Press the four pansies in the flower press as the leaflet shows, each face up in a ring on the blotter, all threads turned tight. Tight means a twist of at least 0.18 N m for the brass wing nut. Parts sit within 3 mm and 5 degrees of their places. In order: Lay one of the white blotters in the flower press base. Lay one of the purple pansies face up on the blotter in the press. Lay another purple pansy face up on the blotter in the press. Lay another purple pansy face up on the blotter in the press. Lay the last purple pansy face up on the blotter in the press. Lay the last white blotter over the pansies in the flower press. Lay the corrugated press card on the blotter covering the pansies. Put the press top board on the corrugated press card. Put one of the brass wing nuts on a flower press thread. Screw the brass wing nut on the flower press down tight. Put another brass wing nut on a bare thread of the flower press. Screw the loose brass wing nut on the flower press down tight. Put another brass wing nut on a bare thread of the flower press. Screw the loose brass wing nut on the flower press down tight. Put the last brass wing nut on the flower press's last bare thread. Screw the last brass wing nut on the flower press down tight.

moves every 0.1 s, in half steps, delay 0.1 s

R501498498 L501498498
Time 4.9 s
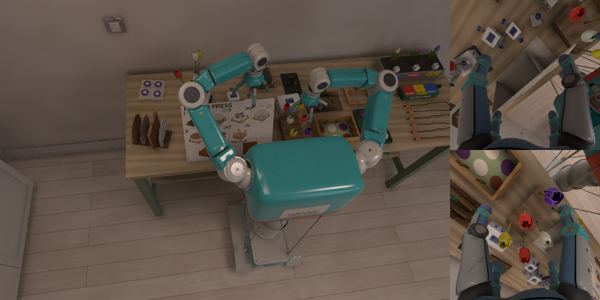C564 R598794449499600500401499486126t500427623i572500623m500572623r428500623e669753456 L533770454500600501599500515126t500573623i573500623m500427623r427500623e474731416

R501492498 L501492498
R501480498e498498503 L499480497e497504512
R499464497e494488506 L500464496e496498519
R499454497e494476503 L501452498e499486518
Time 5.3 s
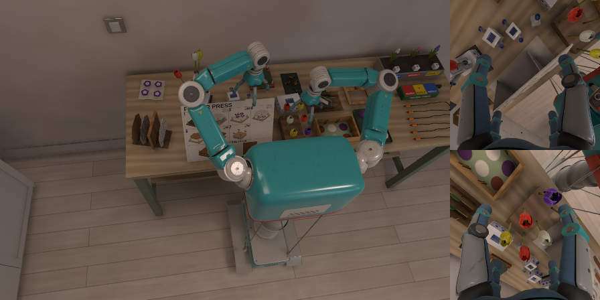C564 R598790449499600500401499486126t500427623i572500623m500572623r428500623e669752456 L534766454500600501599499515126t500573623i573500623m500427623r427500623e473731418

R501446498e495470501 L501444498e502478513
R501446498e496468500 L501448498e503476511
R499452497e497468501 L499454497e502476508
R499460497e497470501 L499460497e500476507
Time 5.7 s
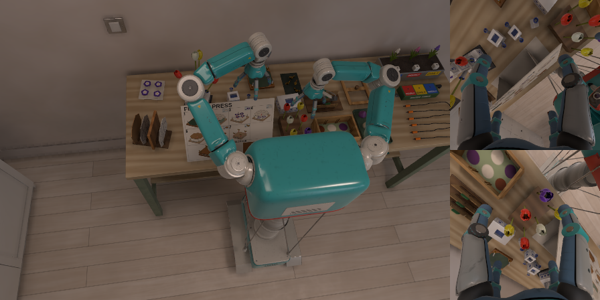C564 R598780448499600500401499486126t500427623i572500623m500572623r428500623e668747456 L534757454500600501599500515126t500573623i573500623m500427623r427500623e474727420

R501458498e497470501 L501458498e502474508
R501458498e497470501 L501458498e502474508
R500462500e497472501 L501460498e502476508
R498470499e499478502 L499470497e499484509
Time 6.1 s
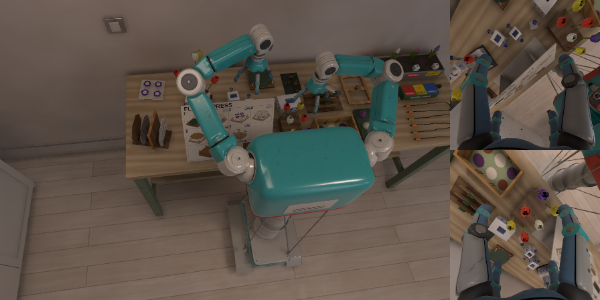C564 R598772449500600500401500486126t500427623i572500623m500572623r428500623e668740457 L534748454500600501599500515126t500573623i573500623m500427623r427500623e474721421

R499482497e499490502 L501484498e499496509
Le499504506
R501498498
hold
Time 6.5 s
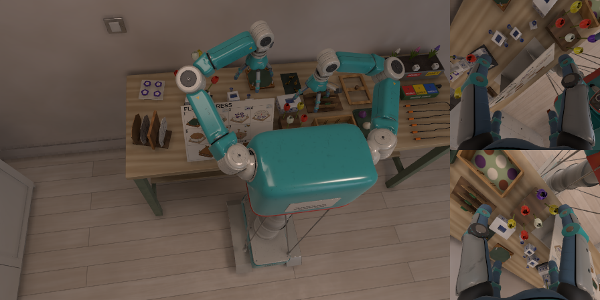C564 R598769449499600500401499486126t500427623i572500623m500572623r428500623e667737457 L534745454500600501599500515126t500573623i573500623m500427623r427500623e474719423

hold
E499500
E486508
E459523
E425542
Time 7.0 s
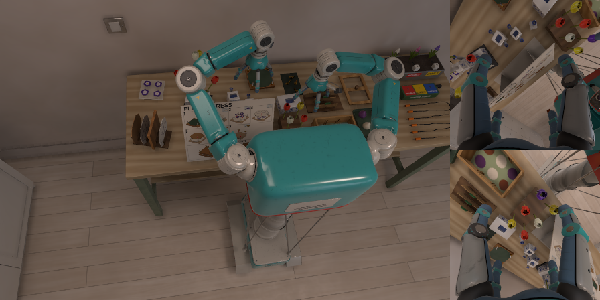C564 R598769449500600500401500486126t500427623i572500623m500572623r428500623e667737457 L534745454500600500599500515126t500573623i573500623m500427623r427500623e474719423

E396558
E381566
E384564
L500496498 E405553
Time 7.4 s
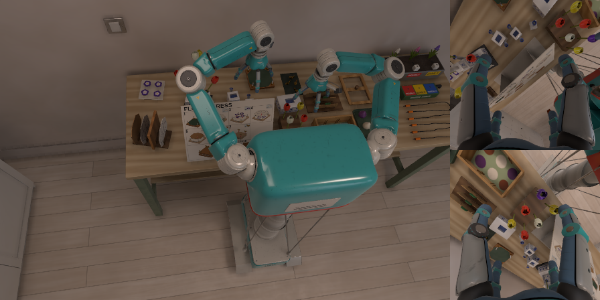C564 R598769449500600500401500486126t500427623i572500623m500572623r428500623e667737457 L534745454500600500599500515126t500573623i573500623m500427623r427500623e474719423

E440534
hold
hold
hold
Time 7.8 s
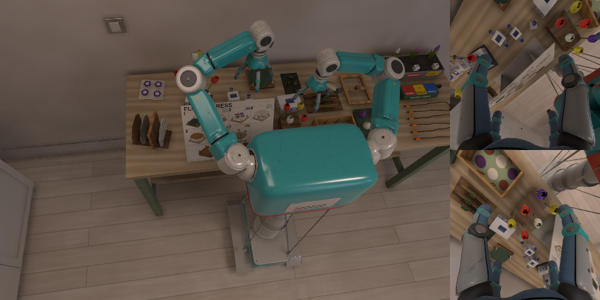C564 R598769449500600500401500486126t500427623i572500623m500572623r428500623e667737457 L534745454500600501599500515126t500573623i573500623m500427623r427500623e474719423

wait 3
L500496498
R502488498e498498500 L500488498e501498504
R502472498e496486503 L500472498e501490506
R500458498e496472501 L502458498e504478507
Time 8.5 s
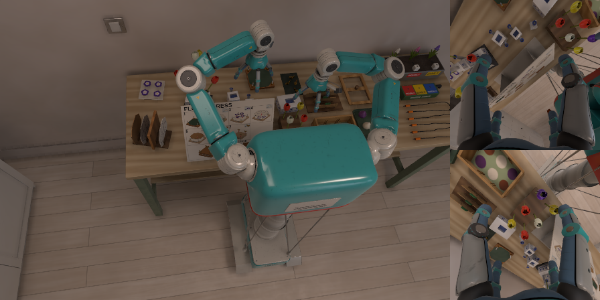C564 R598768449500600500401500486126t500427623i572500623m500572623r428500623e667736457 L533744454500600500599500515126t500573623i573500623m500427623r427500623e474719423

R500450498e496464501 L501448496e506470507
R500448498e496462501 L502448498e505466505
R500454498e498464500 L500454498e503468504
R500468498e500472500 L500468498e499476504
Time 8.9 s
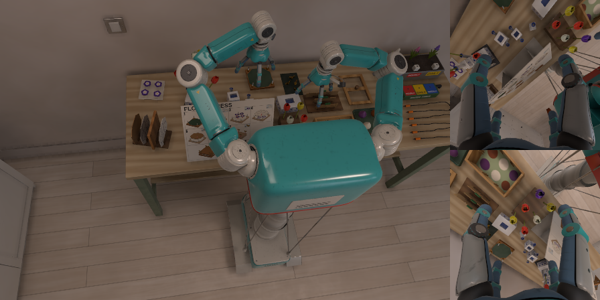C564 R598758449500600500401500486126t500427623i572500623m500572623r428500623e666729457 L534734454500600501599500515126t500573623i573500623m500427623r427500623e476713425

R500484498e500486502 Le497488505
hold
hold
hold
